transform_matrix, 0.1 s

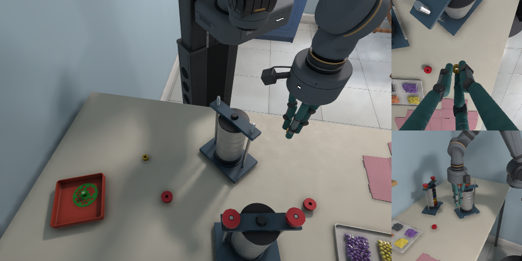R 490 -161 170, 1 0 -100, -100 -4 -1, 16. Base. Camera 668 -539 657, -50 30 -81, 54 84 -2
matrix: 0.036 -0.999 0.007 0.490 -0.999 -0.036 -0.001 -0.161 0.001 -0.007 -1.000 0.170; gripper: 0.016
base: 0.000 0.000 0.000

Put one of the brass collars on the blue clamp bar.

matrix: 0.036 -0.999 0.000 0.478 -0.999 -0.036 -0.002 -0.193 0.002 0.000 -1.000 0.217; gripper: 0.008
